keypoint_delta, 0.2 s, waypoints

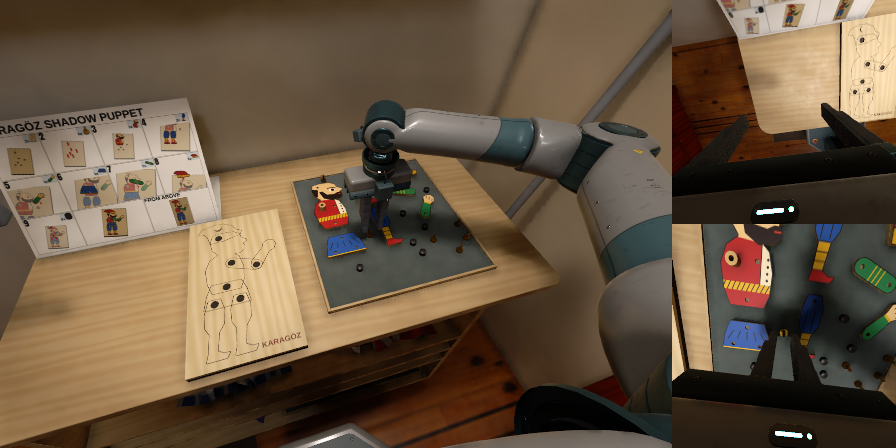R 84 550 479, 0 100 0, 96 0 27, 24. L -524 308 266, 0 100 0, 96 0 28, 128. Base. Head -16 49. Camera 603, 0 75 66, 100 0 0

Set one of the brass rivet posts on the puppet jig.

R499517502 L500500500 B500500500
